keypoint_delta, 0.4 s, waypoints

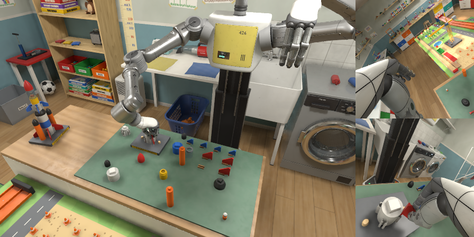R -140 732 849, 3 99 10, 95 -6 30, 0, tips 17 43 134, 18 58 136, 7 49 68, -11 46 60. L 310 235 625, 0 100 0, 39 0 92, 104, tips 9 10 133, 25 -112 135, 7 -113 135, -11 -113 131. Base. Camera 830, -1 59 81, 100 1 0

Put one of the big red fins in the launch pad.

R500511500496501498505500500t501511496i501490496m500499501r500500500 L500500500 B500500500
